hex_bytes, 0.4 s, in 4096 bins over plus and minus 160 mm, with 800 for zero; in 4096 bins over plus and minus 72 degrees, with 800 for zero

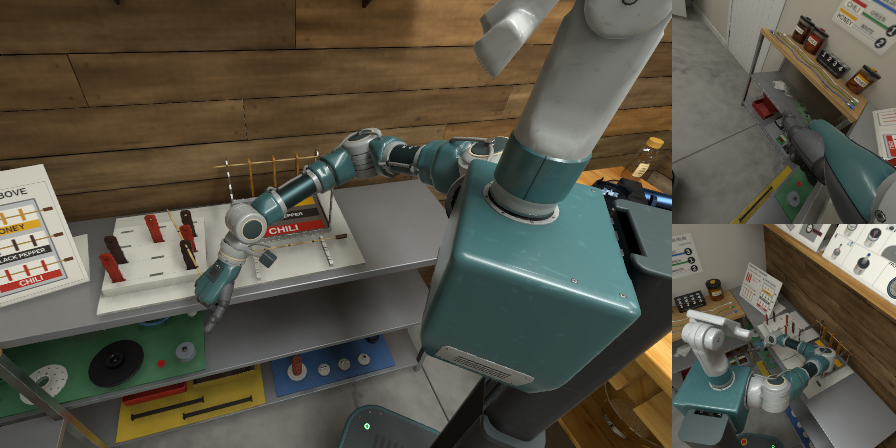R -200 700 451, 10 99 -11, -72 0 -70, 0, tips 54 100 78, 23 47 56, 5 45 53, -12 42 47, -29 43 47. Base. Camera 760, 4 67 74, 100 -7 0

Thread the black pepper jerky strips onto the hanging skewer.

6197AC7BC800800800FFF800800800800800800800800800800800800800800800800800800
